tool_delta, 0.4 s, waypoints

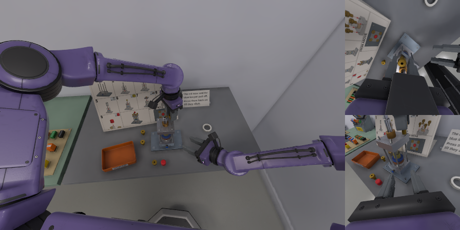R 74 582 299, -68 45 58, 65 -1 76, 44. L -6 502 399, 0 100 0, 55 0 -83, 30. Base. Head 6 51. Camera 680, 0 78 62, 100 0 0

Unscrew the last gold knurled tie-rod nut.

R500500500 L500500500500500620500 B500500500
